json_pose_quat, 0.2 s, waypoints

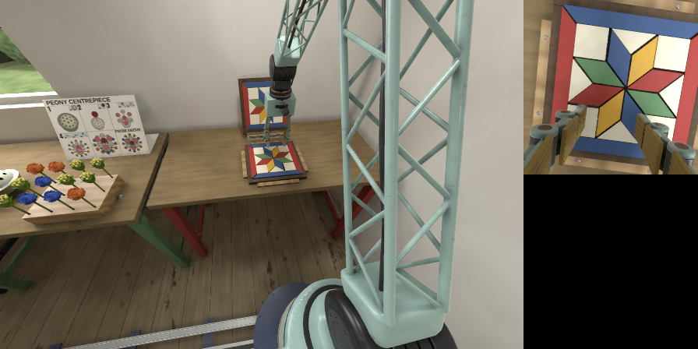R 764 28 99, 1 0 -100, 0 100 0, 72. Base. Camera 58 199 652, 66 -9 -75, -13 -99 0
{"arm": {"position": [0.764, 0.028, 0.099], "rotation": [0.004, 0.001, 1.000, 0.001], "gripper": 0.072}, "base": [0.000, 0.000, 0.000]}

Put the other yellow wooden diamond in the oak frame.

{"arm": {"position": [0.742, 0.033, 0.142], "rotation": [0.000, 0.001, 1.000, 0.001], "gripper": 0.112}}
